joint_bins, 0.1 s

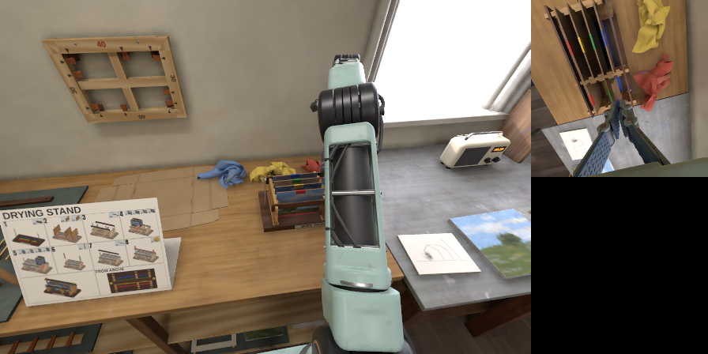R joints 10 53 -20 49 10 78 67, 650 -234 267, 0 -11 -99, 100 -2 0, 3. Torso joints 453. Base. Camera 3 123 746, 74 -11 -67, -15 -99 0

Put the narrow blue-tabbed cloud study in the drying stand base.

128 128 128 130 128 126 128 0 128 128 128 128
